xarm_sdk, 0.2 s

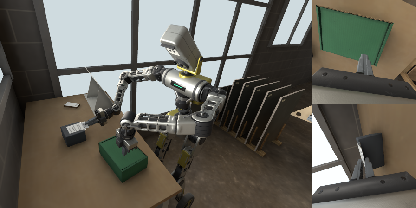R 558 -316 78, 98 -4 -21, -21 1 -98, 9. L 524 74 133, 0 -17 -99, 0 99 -17, 0. Base. Camera 837 588 736, -61 -63 -48, -75 65 8
right.set_servo_cartesian([557.9, -315.9, 78.4, -102.2, -0.1, -92.0])
right.set_gripper_position(69)
left.set_servo_cartesian([524.4, 74.5, 133.2, -170.2, 0.0, -179.8])
left.set_gripper_position(0)
base.move(0.0, 0.0, 0.0)

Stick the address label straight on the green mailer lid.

right.set_servo_cartesian([557.9, -316.4, 78.4, -102.2, -0.1, -92.0])
right.set_gripper_position(0)
left.set_gripper_position(1)
base.move(-0.2, 0.0, 0.0)
